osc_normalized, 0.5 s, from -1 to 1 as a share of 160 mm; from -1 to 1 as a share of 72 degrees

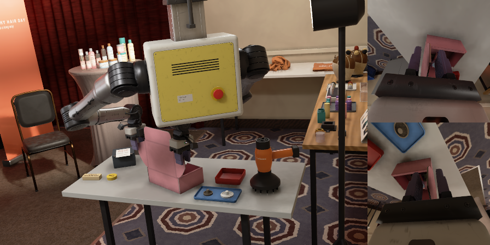R 236 39 178, 4 3 -100, -55 83 0, 31. L 502 216 178, -5 -3 -100, 55 -83 0, 31. Base. Camera -1396 223 830, 95 -12 -28, -16 -98 -11

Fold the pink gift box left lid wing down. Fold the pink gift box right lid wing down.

[0.000, 0.000, 0.000, 0.000, 0.000, 0.000, 0.99, 0.000, 0.000, 0.000, 0.000, 0.000, 0.000, 0.99, 0.000, 0.000, 0.000]
